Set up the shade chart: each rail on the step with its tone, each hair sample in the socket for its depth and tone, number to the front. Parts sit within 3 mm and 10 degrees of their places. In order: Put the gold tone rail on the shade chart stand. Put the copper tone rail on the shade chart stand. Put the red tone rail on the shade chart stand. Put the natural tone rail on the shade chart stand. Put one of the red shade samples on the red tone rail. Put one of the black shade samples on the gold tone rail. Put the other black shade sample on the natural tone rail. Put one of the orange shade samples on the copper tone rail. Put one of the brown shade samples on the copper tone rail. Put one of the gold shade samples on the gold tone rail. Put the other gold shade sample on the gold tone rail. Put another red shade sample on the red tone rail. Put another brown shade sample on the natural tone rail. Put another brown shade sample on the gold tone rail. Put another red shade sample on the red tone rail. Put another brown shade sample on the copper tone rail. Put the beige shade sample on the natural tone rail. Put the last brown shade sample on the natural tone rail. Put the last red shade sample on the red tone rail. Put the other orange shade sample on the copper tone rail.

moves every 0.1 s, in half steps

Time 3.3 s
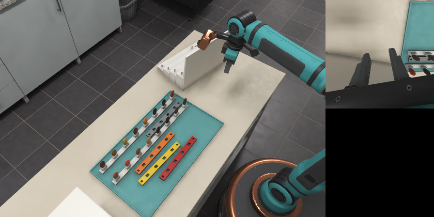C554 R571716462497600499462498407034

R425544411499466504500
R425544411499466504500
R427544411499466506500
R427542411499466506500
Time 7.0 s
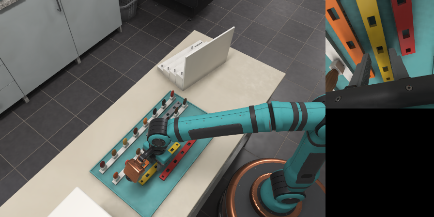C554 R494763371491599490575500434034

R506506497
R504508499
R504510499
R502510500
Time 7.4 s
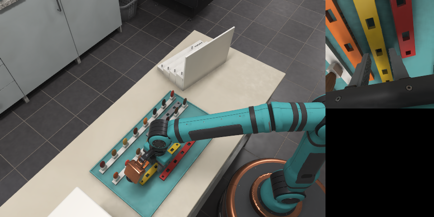C554 R495765371491599490575500434034

R502510500
R502510500
R504508499
R504504499
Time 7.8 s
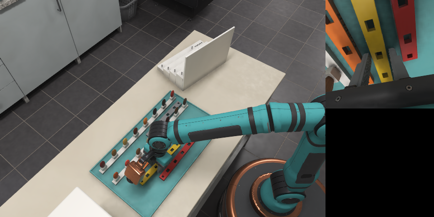C554 R495768371491599490575500434034

hold
hold
R502498502500500500487
hold
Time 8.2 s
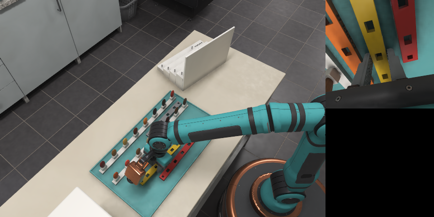C554 R495768371491599490575500434026

hold
R502496500
hold
R502496500500500500493
R502498500500500500504
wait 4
R505478503
R507460509
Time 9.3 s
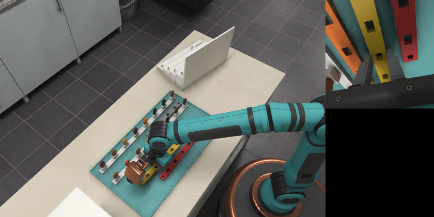C554 R495767371491599490575500434026

R516440530
R523434551
R524426575
R524424590
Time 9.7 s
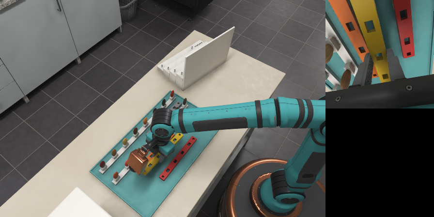C554 R498756379491599489575500434026

R518426601
R511432608
R501440613
R494446616502502500500
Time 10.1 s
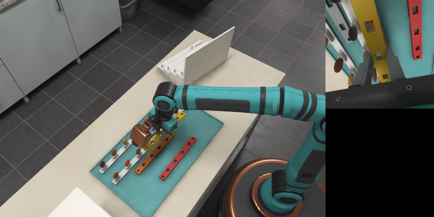C554 R500743399491599489575500434026

R484454617
R478460620
R474468621502502500500
R476474622
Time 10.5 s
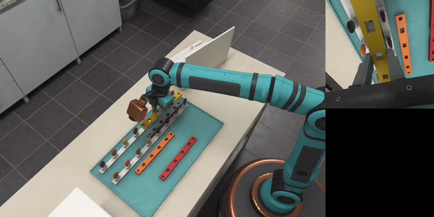C554 R495736421491599490574500433026

R483480624500502500500
R491484624500504500500
R501490625
R509494626502504500500
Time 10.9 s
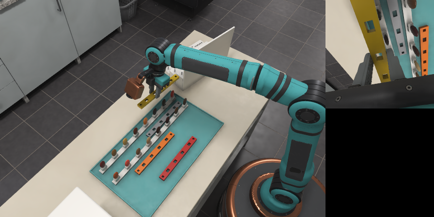C554 R493733444491599489573499431026

R519498627502504500500
R527504625502504500500
R537510620502506500500
R544514617
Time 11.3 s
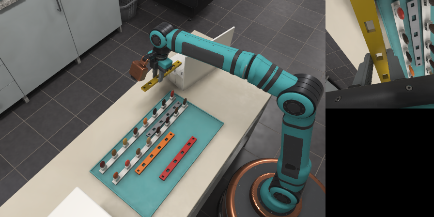C554 R496734468491599490571499429026

R552518614502506500500
R556520613502506500500
R560524611502506500500
R561526607502504500500
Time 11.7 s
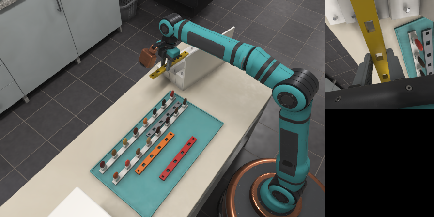C554 R506738489490599490568500427026

R563532604500504500500
R563536602500506500500
R563538594
R560538583502504500500
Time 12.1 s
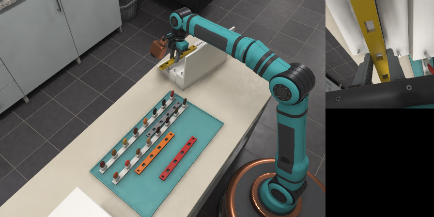C554 R517745509489599490566500425026

R549534560
R535528538
R521516517
hold
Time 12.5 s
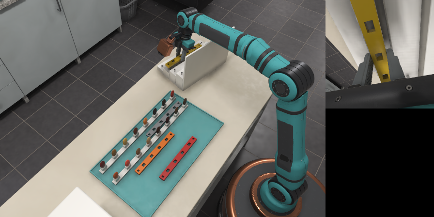C554 R524751518489599491565500424026

hold
hold
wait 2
R499496496
hold
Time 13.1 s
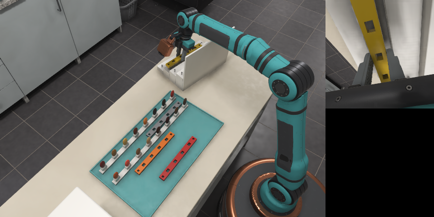C554 R524751518490599491565500424026

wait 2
R500498498
R500502498
R500506500500502500500
R500510500
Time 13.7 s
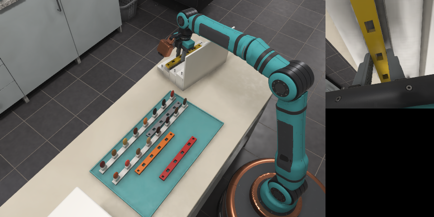C554 R524752518490599491565500424026

R500510500
R500510498
R502510498
R502512498
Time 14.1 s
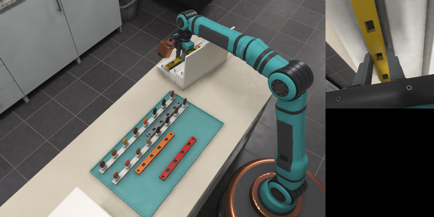C554 R524754518489599491565500424026

R502512498
R500510498
R500510498
hold
